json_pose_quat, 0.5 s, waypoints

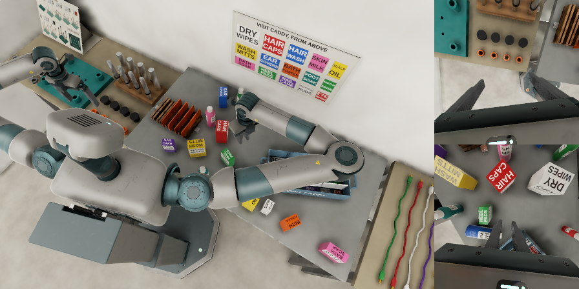R 396 -334 957, 0 -1 -100, 71 -70 1, 26. L 401 430 1004, 0 0 -100, 0 -100 0, 128. Base. Camera -82 -362 1890, 41 13 -90, 24 -97 -3
{"right": {"position": [0.396, -0.334, 0.957], "rotation": [0.007, 0.922, 0.387, -0.001], "gripper": 0.026}, "left": {"position": [0.401, 0.430, 1.004], "rotation": [0.001, -1.000, 0.000, 0.001], "gripper": 0.128}, "base": [0.000, 0.000, 0.000]}

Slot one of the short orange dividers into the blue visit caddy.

{"right": {"position": [0.454, -0.140, 0.958], "rotation": [0.001, 0.992, 0.128, 0.001]}, "left": {"position": [0.401, 0.431, 1.004], "rotation": [0.000, -1.000, 0.000, 0.001]}}
